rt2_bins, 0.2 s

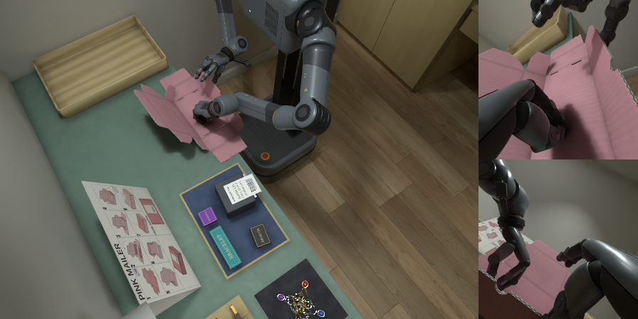R 352 -66 873, 83 22 -51, 50 12 86, 96, tips 16 -18 120, 29 105 124, 6 107 125, -13 40 66. L 428 46 798, 1 -1 -100, -41 91 -2, 0, tips 14 -41 120, 24 -47 124, 6 -51 124, -13 -52 120. Base. Camera 778 801 2063, -25 -37 -90, -82 57 -1

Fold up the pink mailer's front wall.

0 147 128 133 128 128 128 14 128 130 128 128 128 128 128 128 128 128 128 128 128 128 128 128 128 128 255 128 128 128 129 127 128 128 128 128 128 128 128 128 128 128
